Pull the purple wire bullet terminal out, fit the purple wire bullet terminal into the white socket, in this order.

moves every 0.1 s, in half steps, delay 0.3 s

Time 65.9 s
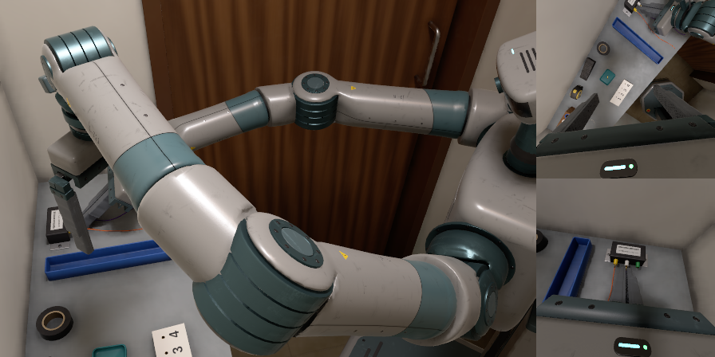C544 R404725445432572484477500597002e530668485 L448651385500600500552500585128e502598320

R496496499
R504496501
R508496503
R513496504 L502498502
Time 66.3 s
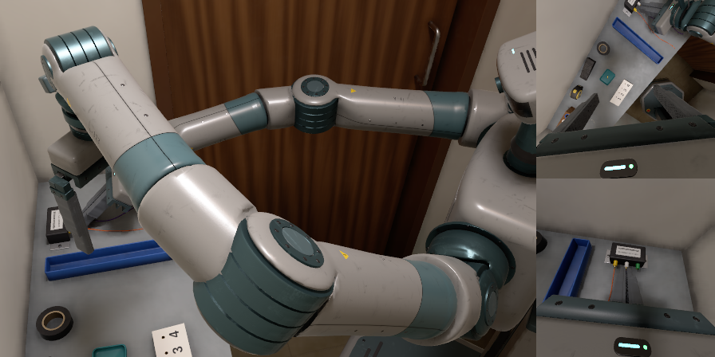C544 R403725445432572484477500597002e529669483 L448651385500600500552500585128e502598321

hold
R512496502
L506496501
R513496504 L506496503
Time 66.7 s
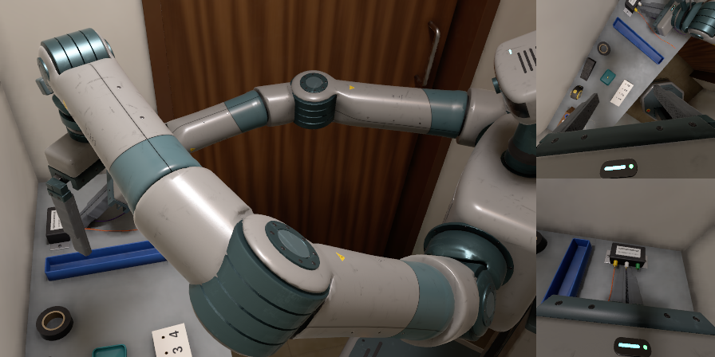C544 R403725445431571484477500597002e530668486 L447652385500600500552500585128e502598320

L506496501
hold
R513496504500500498513
R512496502 L504496499
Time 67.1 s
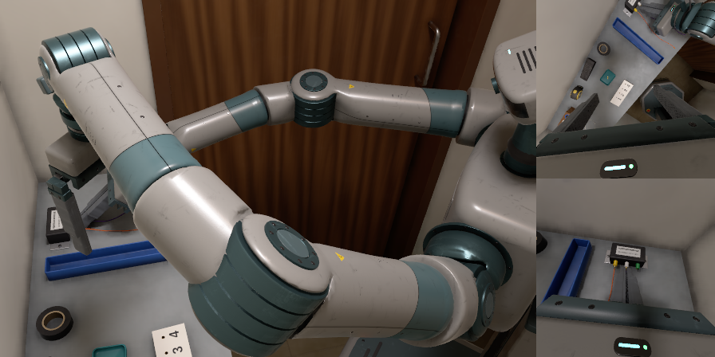C544 R403725445431570483477500597002e530668487 L448652385500600500552500585128e502598320

hold
hold
R502498498 L500500500
R508486501
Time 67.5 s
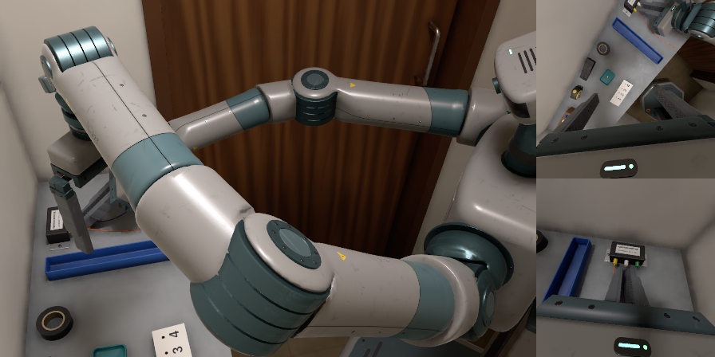C544 R405724446431570483477500597015e530668488 L448651385500600500552500585128e502598320

R517468504
R529444508
R538428509 L506496501
R540422511
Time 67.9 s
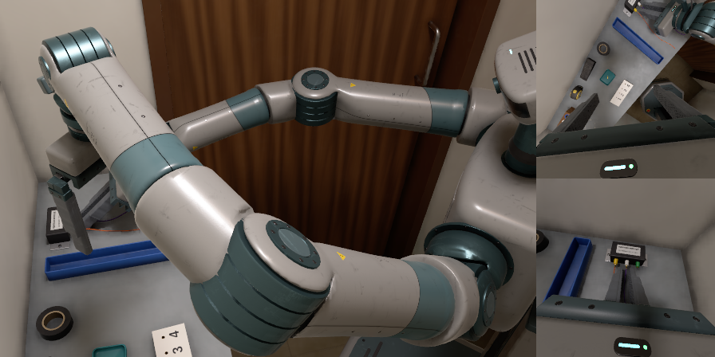C544 R405724445431571483477501597015e530667488 L448652385500600500552500585128e502598321

R539428507500500500500 L504498499
R531442506
R525458505
R515474504
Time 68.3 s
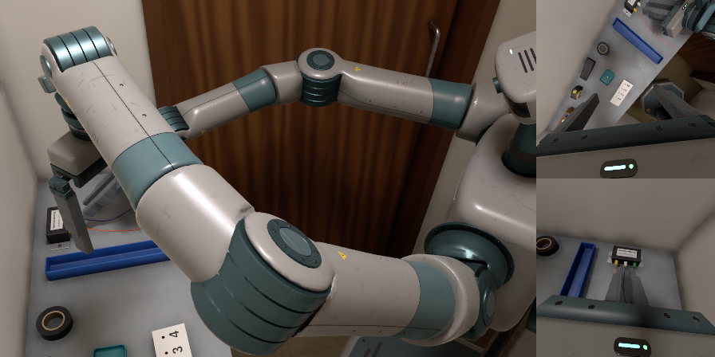C544 R410714447431571484477500597015e532660495 L448651385500600500552500585128e502598321

hold
hold
hold
hold
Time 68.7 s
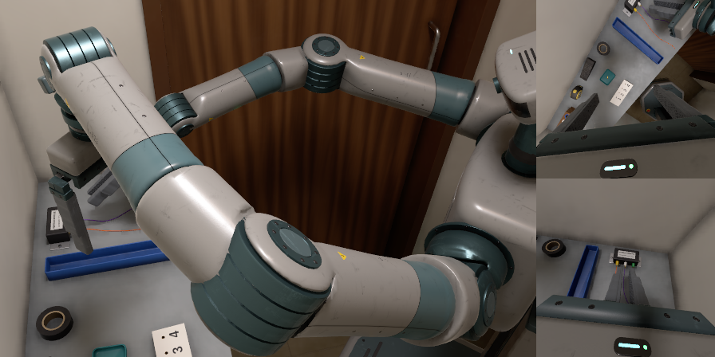C544 R413707447431571484477500597015e534654499 L448652385500600500552500585128e502598320

hold
hold
hold
hold
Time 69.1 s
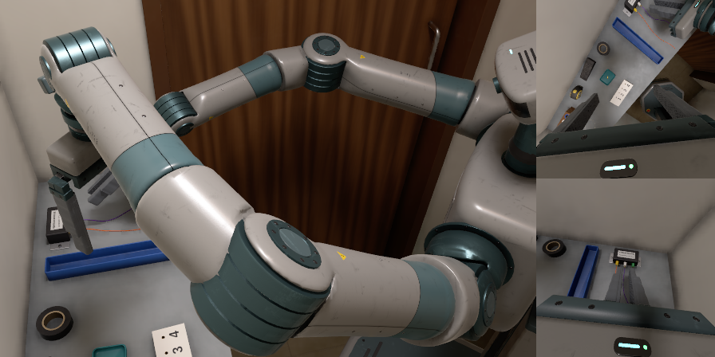C544 R413707447431571483477500597015e534654500 L448652385500600500552500585128e502598320

hold
hold
hold
hold
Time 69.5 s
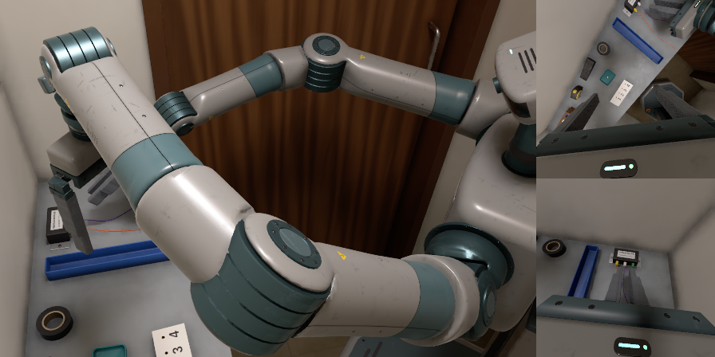C544 R413707447431571483477500597015e534654500 L448652385500600500552500585128e502598320

done
